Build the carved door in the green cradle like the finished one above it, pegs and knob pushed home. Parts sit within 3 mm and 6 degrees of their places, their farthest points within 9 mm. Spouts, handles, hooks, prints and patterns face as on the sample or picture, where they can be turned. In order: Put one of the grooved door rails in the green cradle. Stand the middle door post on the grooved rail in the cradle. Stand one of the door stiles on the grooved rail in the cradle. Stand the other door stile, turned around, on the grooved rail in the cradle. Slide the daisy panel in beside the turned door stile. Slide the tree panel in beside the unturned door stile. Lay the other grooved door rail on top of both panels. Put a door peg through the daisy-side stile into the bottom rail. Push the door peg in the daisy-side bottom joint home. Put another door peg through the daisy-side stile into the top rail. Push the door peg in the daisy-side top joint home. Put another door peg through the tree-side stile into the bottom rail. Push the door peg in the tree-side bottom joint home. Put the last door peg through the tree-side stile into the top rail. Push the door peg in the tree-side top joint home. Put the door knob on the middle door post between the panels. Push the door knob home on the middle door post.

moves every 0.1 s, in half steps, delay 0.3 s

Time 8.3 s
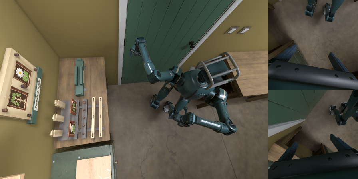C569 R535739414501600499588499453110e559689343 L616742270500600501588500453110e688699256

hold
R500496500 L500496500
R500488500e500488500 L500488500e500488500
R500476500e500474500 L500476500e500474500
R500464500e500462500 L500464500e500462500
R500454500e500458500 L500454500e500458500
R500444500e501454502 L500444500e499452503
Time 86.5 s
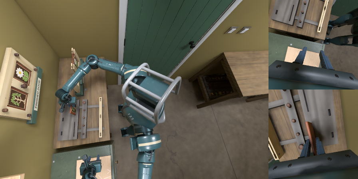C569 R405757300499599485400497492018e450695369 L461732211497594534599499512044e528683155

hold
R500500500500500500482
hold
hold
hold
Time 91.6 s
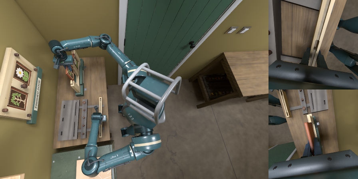C569 R406711358501599485401499487007e469676399 L460776276500600500600500509022e466691207

R500578500e506522508
R501570497e508516508
R501554497
R500538500
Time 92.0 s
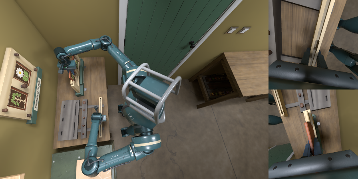C569 R406728358501599486401499487007e470682401 L460776276500600500600500509022e466691207

R501526502
R500518500
R500510500
hold
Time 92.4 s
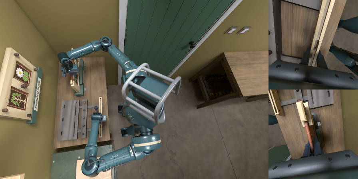C569 R406738358501599486401499487007e471685402 L460776276500600500600500509022e466691207

hold
R500502500500502500511
R500500500
R498500501500500500500
hold
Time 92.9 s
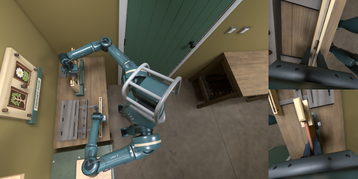C569 R406740358501599485401499487007e471686402 L460776276500600500600500509022e466691207

R499498498
hold
hold
hold
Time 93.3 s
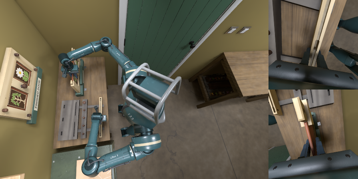C569 R406740358501599485401499487018e471686402 L460776276500600500600500509022e466691207

R500484500 L500486500
R500466500 L500468500503500501500
R500446500 L498448505512500503500
R502434499 L498438510525500502500
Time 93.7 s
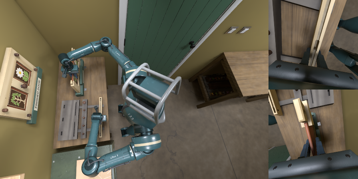C569 R406739358501599485401499487018e471686402 L461776276500600500600500509022e466691207

R501424497498500501500 L497444512534500502500
R508426494496500500528 L497456512537498504500e532494438
R526446484483500497500 L497462512539498505500
R544472472470500496500 L496462515539500505500
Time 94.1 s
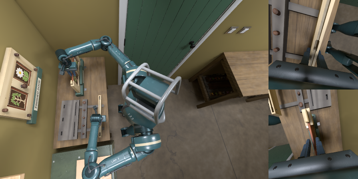C569 R406728358501599485401499487018e471683402 L460766277498599511600501509022e468687202

R555492462463500495500 L496464515539500505500
R555498460460500494500 L496462515539498505500
R551500458460500494500 L495462513539498505500
R550500454460500494500 L493462514539500505500
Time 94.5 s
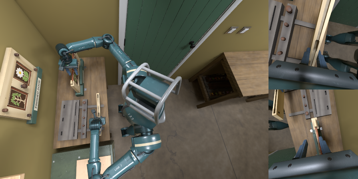C569 R412718353502596471401499487043e474680404 L459758279495592538600501509022e475688188

R546500451460500494500 L491462515538500503500
R543500448462500493500 L490460513538498503500
R539498445463500495500 L489460514539498505500
R538498444461500495500 L491460515539500505500
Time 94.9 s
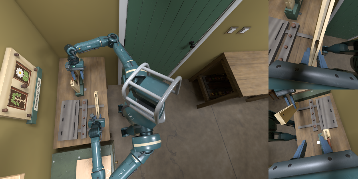C569 R423718344506583445401499487046e482685411 L458750282492578562599502510022e483693178

R537498444461500495500 L491460515539500505500
R537498444460500494500 L489460514539498505500
R537498444460500494500 L488460512539498505500
R537496446461500495500 L490458511539500505500
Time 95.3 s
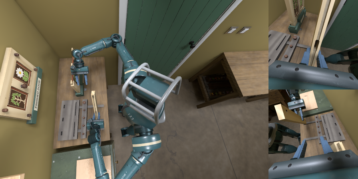C569 R431718332509565424401499487046e488689415 L456742285491558581599501511022e490699173

R537496446463500495500 L490458513539500505500
R536496447463500495500 L492460512539500505500
R536496447461500495500e497512497 L492460512537498505500
R536496447461500495500e493520494 L491462509535498504500
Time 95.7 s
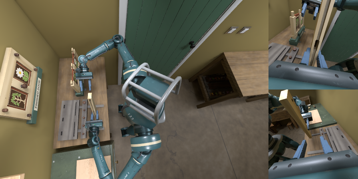C569 R439717321511541409401499488046e492692416 L454733287489532594599501511022e496710171

R534496443463500495500e484526489 L494470507528500503500
R531496442467500495500 L495482504518500501500
R523498448479500496500 L499490503509500500500
R513500461490500498500
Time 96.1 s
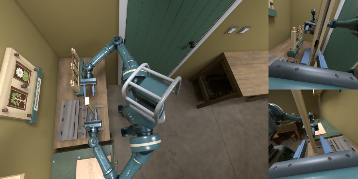C569 R446716309512514402401499488046e492695416 L452726289488506599599500512022e502725174

R506498478
R502498490498500501500 L500498500
R501500497
hold
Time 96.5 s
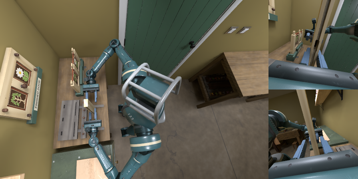C569 R450716299512500401401499488046e488701413 L452724290488500599599500512022e504729176

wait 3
R503498488502498499500
R506496473502498499488
R507496457
R508498453
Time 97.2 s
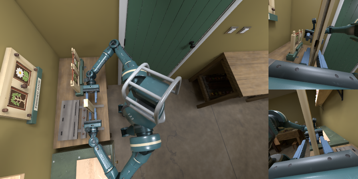C569 R451716299512500401401499488046e487701413 L452724290488501599599500512022e504729176

R507500457
R506500469
R503500483
hold
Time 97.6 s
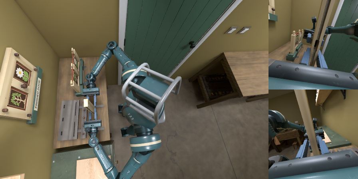C569 R452715291513500401401499487034e482703409 L452724290488501599599500512022e504729176

hold
R500500500499500498475
hold
hold
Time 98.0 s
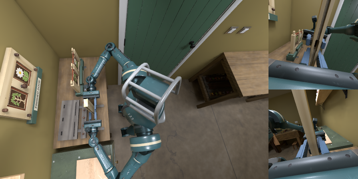C569 R452715287513500401401499487034e480705407 L452724290488501599599500512022e504729176

hold
hold
hold
hold
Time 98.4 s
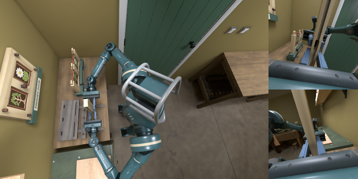C569 R452715287513500401401500487022e480705407 L452724290487501599599500513022e504729176

hold
L501500502501500502518
hold
R500500500500500500500
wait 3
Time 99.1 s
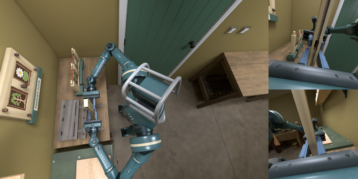C569 R452715287513500401401500487022e480705407 L452724290487500599599501513032e504729176

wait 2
R498498516
R495498533
R487496558505500502500 L500500500
R480492574512500501500
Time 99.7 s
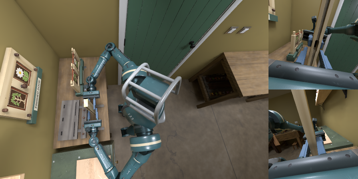C569 R452715287513500401401500487022e480705407 L452724290488500599599501512040e504730176

R470486577523500503500
R465480568532500503500
R460478562537500505500
R460478562537500505500
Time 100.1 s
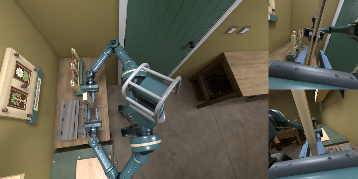C569 R449714300513506401401500487022e486700412 L452724290488500599599501512040e504730176

R458480562537500505500e500466504
R458480564537500505500
R458478564536500506500
R458480564536500506500
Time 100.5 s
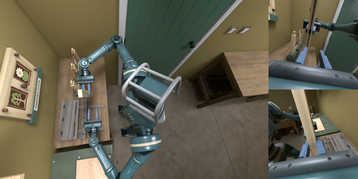C569 R441710313512533406401500487022e490692415 L452724290488500599599501512040e504730176

R458480564537498505500
R458480564537498505500
R458478564537500505500
R457478567536500506500
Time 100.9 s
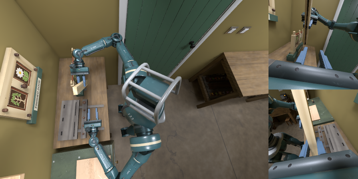C569 R433706328510557419401500488022e489687415 L452724290488500599599501512040e504730176

R457478567536498506500
R457480567537498505500e475466478
R458482564537500505500
R458488564538500507500
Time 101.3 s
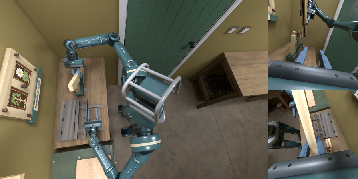C569 R424702342507577437401500488022e483682412 L452724290488500599599501512040e504730176

R459498566538498507500
R461510565537498505500
R460522564537498505500
R461534561537498505500
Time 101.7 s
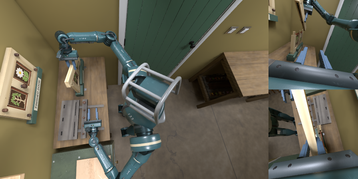C569 R415699356504592460401499488022e478676407 L452724290487500599599501513040e504730176

R462544558536498506500
R466550552533498505500
R478546534521498504500
R491534515510500502500
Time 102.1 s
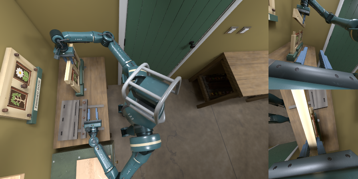C569 R407703370501599486401499488022e474673403 L452724290488500599599501512040e504730176

R500520504
R500510500
hold
hold
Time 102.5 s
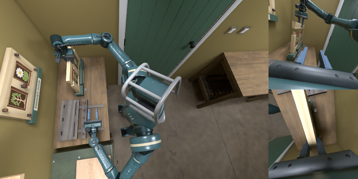C569 R404712376499600499401499488022e472675402 L452724290488500599599501512040e504730176

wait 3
R500506500501498502500
R497514499
R498520501501500502500
R498520501
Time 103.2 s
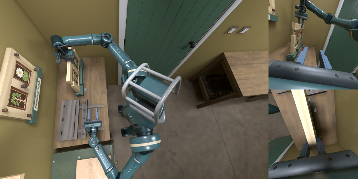C569 R403713376499600499401499487022e472675402 L452724290488500599599501512040e504730176

R500522500
R500524500
R499534503
R499534503e504506505
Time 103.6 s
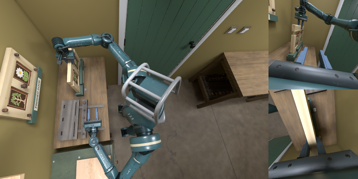C569 R403717376498600500401498487022e473677403 L452724290488500599599501512040e504730176

R501540502e504508505
R499542503e504510505
R499538503
R500536504
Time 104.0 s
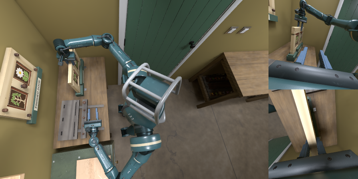C569 R403721376497600499401497487022e473678404 L452724290488500599599501512040e504730176

R498536505
hold
hold
hold
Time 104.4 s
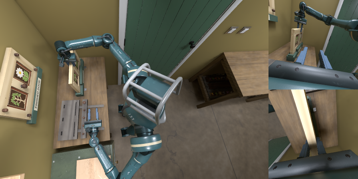C569 R403723376497600499401497487022e473679404 L453724289488500599599501512040e504730176

R499516503500500500500
R499504503500500500510
R498500501
hold
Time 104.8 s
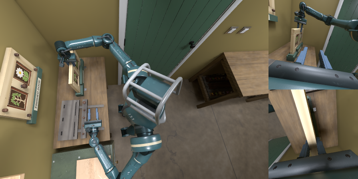C569 R403724376497600499401497487022e473679404 L452724289488500599599501512040e504730176

hold
hold
hold
hold
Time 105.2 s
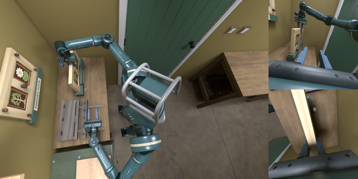C569 R403724376497600500401497487022e474679404 L452724290488500599599501512040e504730176

hold
R500484500
R500464500
R502442495502502499503
R510434489503508497500
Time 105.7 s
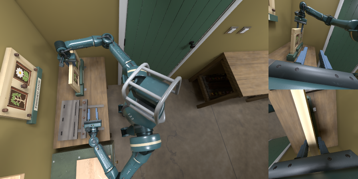C569 R403723376497600500401497487032e474679404 L452724290488500599599501512040e504730176

R524448476501520493500
R536474467500532489500
R542490462501538488500
R541492460503538488500
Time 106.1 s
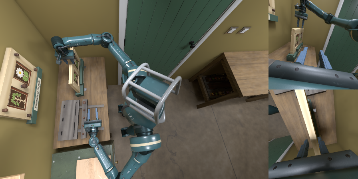C569 R404712374498600500400498491032e473675402 L452724290488500599599501512040e504730176

R540492458502536486500e497488493
R538494457501536487500 Le497494497
R535498456501538488500
R530504454501538488500
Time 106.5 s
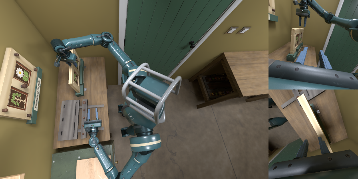C569 R413709366507600501402506517035e472673402 L452724290488500599599501512040e504730176

R525510454501538487500
R520512452501538487500
R518516451501538488500
R515520450501536488500
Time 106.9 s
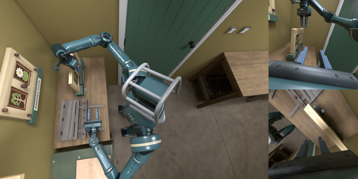C569 R420709357515599498411515543035e471672400 L452724290488500599599501512040e504729176

R512524449502536486500
R508524448501538487500
R507526447501538488500
R508526448501538488500
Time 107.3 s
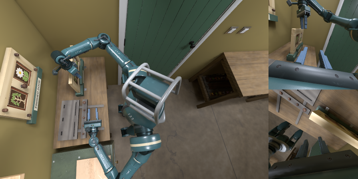C569 R423712346523597494427522565035e468672397 L452724290488500599599501512040e504729176

R510526448501536488500
R507526447501536488500e485502480
R507526447501538488500
R507524447501538488500
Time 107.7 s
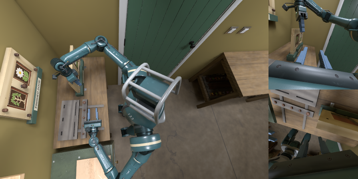C569 R425718335530595487450527582035e464674393 L452724290488500599599501512040e504729176

R507526447501538488500
R507526447501536488500
R505526447501536488500
R505524447501538487500
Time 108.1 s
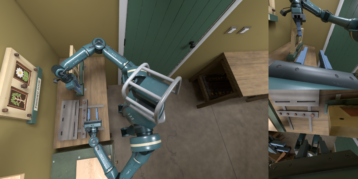C569 R426723324533592480476529593035e461675389 L452724290488500599599501512040e504729176

R505524447501538487500
R505526447501538488500
R505526447501536488500
R503526448501536488500
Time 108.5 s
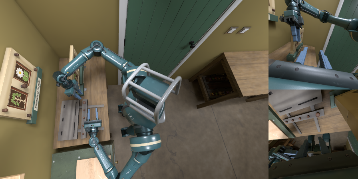C569 R427728313535589471505529596035e458677385 L452724290488500599599501512040e504729176

R500528450501538488500
R498530451501538488500e488506479
R494530452501538488500
R491532454501536488500
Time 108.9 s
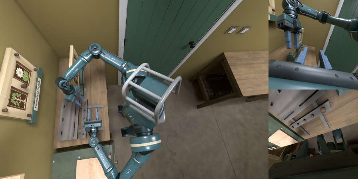C569 R428734302534586463532526591035e455680381 L452724290488500599599501512040e504729176

R486536458501536488500
R485536461501538488500
R481536462501538488500
R479538461501538488500
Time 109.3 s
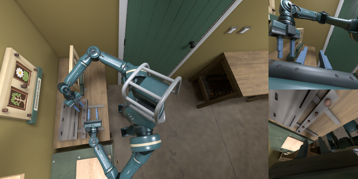C569 R426741292531584455557521579035e453682377 L452724290488500599599501512040e504729176

R477540462501536488500
R478540464501536488500
R478540464501538488500
R478540464501538488500
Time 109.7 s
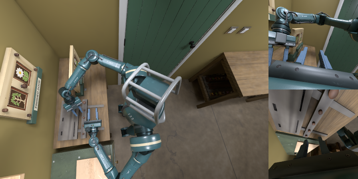C569 R422748283525582448578515560035e451685372 L452724290488500599599501512040e504729176

R478540464501536488500
R479536468502534490500
R485526476501526493500
R489516485500516496500
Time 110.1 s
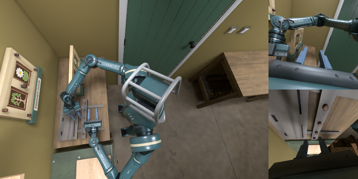C569 R417757276517580443593506537035e449689366 L452724290488500599599501512040e504729176

R494508492501508497500
R498504496
hold
hold
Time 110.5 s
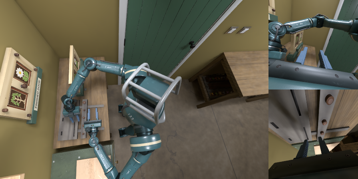C569 R414762271512580441598501521035e448692362 L452724290488500599599501512040e504729176

B500500499
B498504491
B495510475
B492518457
B490524443
